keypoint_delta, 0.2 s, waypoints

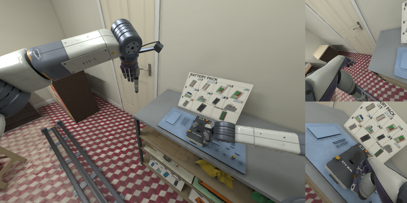R 300 518 353, -1 100 0, 38 0 92, 2, tips 17 34 106, 18 58 107, 6 45 63, -10 43 56, -22 42 51. L -83 218 446, 0 100 0, 23 0 -97, 96, tips 15 12 123, 21 -106 124, 4 -106 125, -13 -107 122, -28 -104 102. Base. Camera 560, 0 58 81, 100 0 0

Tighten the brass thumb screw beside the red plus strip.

R500501501495500510506500490t501505498i501496498m500500500r500499500l501499501 L500501502500499499500500499
